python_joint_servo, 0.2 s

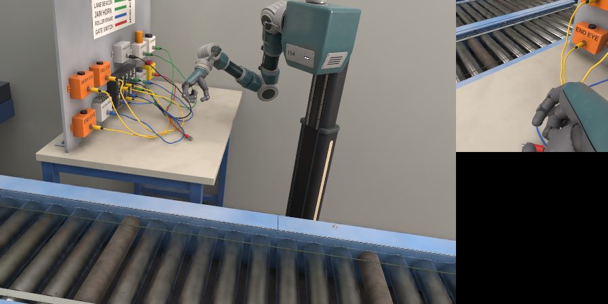R joints -20 17 29 135 57 -83 17, 356 -213 989, 2 58 -82, 99 -11 -5, 12, tips 17 28 106, 18 66 108, 6 43 74, -10 40 66, -22 39 59. Torso joints 803. Base. Camera 1139 988 1486, -56 -71 -43, -81 58 9
arm.servo_j([-0.350, 0.305, 0.503, 2.353, 1.002, -1.441, 0.305])
arm.gripper.move(0.012)
arm.move_thumb(0.017, 0.028, 0.106)
arm.move_index(0.018, 0.066, 0.108)
arm.move_middle(0.006, 0.043, 0.074)
arm.move_ring(-0.010, 0.040, 0.066)
arm.move_little(-0.022, 0.039, 0.059)
torso.move(0.803)
base.move(0.000, 0.000, 0.000)

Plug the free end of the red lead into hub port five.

arm.servo_j([-0.285, 0.347, 0.405, 2.165, 1.046, -1.368, 0.115])
arm.gripper.move(0.011)
arm.move_index(0.018, 0.065, 0.108)
arm.move_little(-0.021, 0.039, 0.059)
